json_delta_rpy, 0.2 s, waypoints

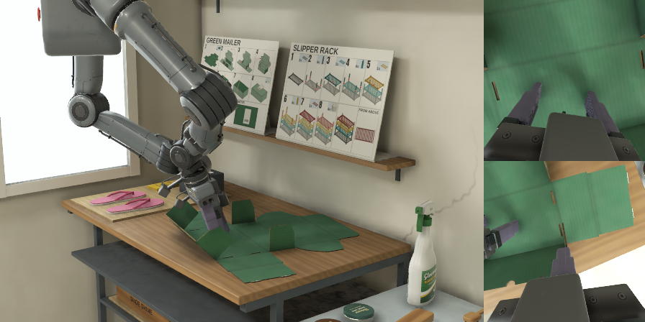R 306 -71 104, 31 5 -95, 15 -99 0, 0. L 369 96 19, 34 -7 -94, -19 -98 0, 74. Base. Camera -10 -1869 695, 21 95 -23, 98 -22 0

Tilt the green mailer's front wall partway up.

{"right": {"position": {"x": 41.2, "y": 1.1, "z": 15.0}, "rotation": {"roll": -0.2, "pitch": 0.1, "yaw": 0.4}}, "left": {"position": {"x": -3.1, "y": 0.5, "z": -7.8}, "rotation": {"roll": 0.1, "pitch": 0.4, "yaw": -0.5}}, "base": {"forward": -0.4, "left": 0.2, "turn_left": 0.0}}
